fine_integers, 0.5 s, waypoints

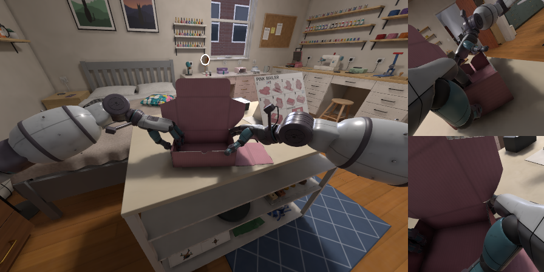R 745 -78 853, -8 81 -57, 98 -5 -20, 119, tips 31 -30 142, 29 152 135, 6 157 133. L 742 137 839, 2 -36 -93, -5 93 -36, 3, tips 22 -52 149, 30 -75 154, 7 -76 153. Base. Head 1 32. Camera 286 2 1182, 85 2 -53, 2 -100 0
74526,-7823,85311,-17206,-14786,-6779,11900,3088,-2993,14202,2909,15248,13474,554,15726,13324,74218,13675,83918,-844,30731,-5684,291,2200,-5198,14919,3008,-7494,15350,656,-7565,15347,0,0,0,196,5582

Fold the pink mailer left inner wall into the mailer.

74557,-7657,84430,-17184,-15032,-7141,11900,2182,-2280,14525,2978,14952,13634,571,15478,13403,74229,13311,82640,-881,31307,-2004,0,2485,-7259,14041,2921,-5512,14543,685,-6349,14768,3,-5,4,211,5587
